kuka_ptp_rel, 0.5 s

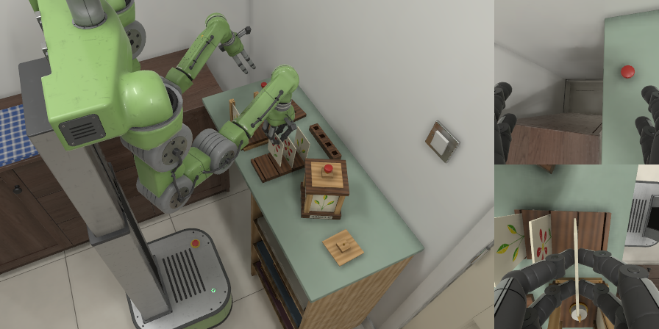R joints -26 -5 75 36 128 139 -31, 483 6 160, -5 0 -100, -100 -7 5, 0, tips 18 -6 145, 18 6 146, -18 6 145, -18 -6 145. L joints 29 -8 42 81 28 -97 88, 546 467 162, 48 31 -82, 5 -95 -32, 126, tips 18 74 147, 18 -74 147, -18 -74 147, -18 74 147. Torso joints 830. Base. Camera 45 -779 1188, 23 56 -80, 92 -39 -1

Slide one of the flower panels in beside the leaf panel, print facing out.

R: PTP_REL {A1 -4.86, A2 4.70, A3 12.00, A4 -13.82, A5 -4.06, A6 3.74, A7 -34.54}
